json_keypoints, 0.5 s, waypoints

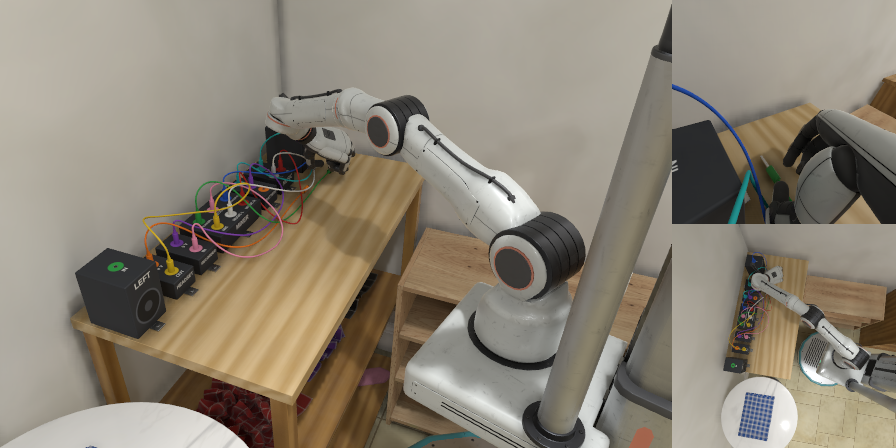R 781 -378 868, 31 -29 -91, -64 -77 2, 13, tips 24 42 154, 24 91 157, 9 62 105, -14 58 94, -30 55 84. Base. Camera -112 773 1620, 50 -67 -55, -80 -60 1
{"arm": {"points": [744.6, -343.3, 977.1, 792.1, -364.9, 867.7, 770.9, -390.3, 868.5], "thumb": [24.1, 42.3, 154.2], "index": [24.4, 91.2, 157.0], "middle": [9.1, 62.1, 105.1], "ring": [-14.3, 57.5, 94.1], "little": [-30.3, 55.3, 84.3]}, "base": [0.0, 0.0, 0.000]}

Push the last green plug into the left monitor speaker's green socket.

{"arm": {"points": [747.7, -350.5, 973.3, 795.3, -372.2, 864.0, 773.4, -397.9, 864.8], "thumb": [24.1, 41.8, 155.1], "index": [24.4, 92.2, 157.0], "middle": [9.0, 62.2, 105.3], "ring": [-14.4, 57.4, 94.0], "little": [-29.9, 55.1, 84.3]}}
